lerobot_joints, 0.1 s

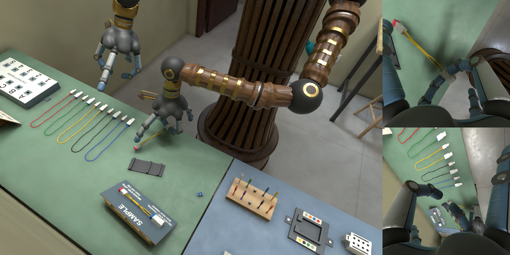R joints 68 86 -86 120 70 -86 -61, 674 -368 1013, 34 -7 -94, -35 92 -20, 30, tips 0 -25 163, 143 0 160, 0 25 162, -146 0 158. L joints 7 67 -83 86 61 -92 144, 658 -154 833, 10 -3 -99, -38 -92 -2, 13, tips 0 16 161, 139 0 161, -1 -17 161, -115 0 177. Torso joints 292. Base. Camera 1151 198 1577, -57 -29 -77, -51 86 6
{"right_j1.pos": 68.2, "right_j2.pos": 86.2, "right_j3.pos": -85.9, "right_j4.pos": 119.8, "right_j5.pos": 70.4, "right_j6.pos": -86.3, "right_j7.pos": -61.2, "right_grip.pos": 15, "right_thumb_x.pos": 0.0, "right_thumb_y.pos": -24.5, "right_thumb_z.pos": 162.8, "right_index_x.pos": 143.3, "right_index_y.pos": -0.2, "right_index_z.pos": 160.0, "right_middle_x.pos": -0.2, "right_middle_y.pos": 24.6, "right_middle_z.pos": 162.4, "right_ring_x.pos": -146.0, "right_ring_y.pos": -0.1, "right_ring_z.pos": 157.6, "left_j1.pos": 6.8, "left_j2.pos": 67.0, "left_j3.pos": -83.2, "left_j4.pos": 86.4, "left_j5.pos": 60.9, "left_j6.pos": -91.8, "left_j7.pos": 144.5, "left_grip.pos": 7, "left_thumb_x.pos": 0.0, "left_thumb_y.pos": 15.8, "left_thumb_z.pos": 161.3, "left_index_x.pos": 139.1, "left_index_y.pos": 0.0, "left_index_z.pos": 161.0, "left_middle_x.pos": -1.2, "left_middle_y.pos": -16.8, "left_middle_z.pos": 161.3, "left_ring_x.pos": -115.0, "left_ring_y.pos": 0.0, "left_ring_z.pos": 176.9, "t1.pos": 292.0, "forward.pos": 0.0, "left.pos": 0.0, "turn_left.pos": 0.0}

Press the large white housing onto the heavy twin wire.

{"right_j1.pos": 68.2, "right_j2.pos": 86.2, "right_j3.pos": -85.9, "right_j4.pos": 119.8, "right_j5.pos": 70.3, "right_j6.pos": -86.3, "right_j7.pos": -61.2, "right_grip.pos": 15, "right_thumb_x.pos": 0.0, "right_thumb_y.pos": -24.7, "right_thumb_z.pos": 162.9, "right_index_x.pos": 146.7, "right_index_y.pos": -0.2, "right_index_z.pos": 156.7, "right_middle_x.pos": 0.4, "right_middle_y.pos": 25.6, "right_middle_z.pos": 162.7, "right_ring_x.pos": -145.4, "right_ring_y.pos": -0.1, "right_ring_z.pos": 158.0, "left_j1.pos": 7.6, "left_j2.pos": 66.7, "left_j3.pos": -84.8, "left_j4.pos": 87.3, "left_j5.pos": 59.8, "left_j6.pos": -89.8, "left_j7.pos": 145.3, "left_grip.pos": 0, "left_thumb_x.pos": 0.0, "left_thumb_y.pos": 3.4, "left_thumb_z.pos": 151.5, "left_index_x.pos": 139.7, "left_index_y.pos": 0.0, "left_index_z.pos": 160.5, "left_middle_x.pos": 0.2, "left_middle_y.pos": 4.0, "left_middle_z.pos": 144.8, "left_ring_x.pos": -115.0, "left_ring_y.pos": 0.0, "left_ring_z.pos": 176.9, "t1.pos": 292.5, "forward.pos": 0.0, "left.pos": 0.0, "turn_left.pos": 0.0}
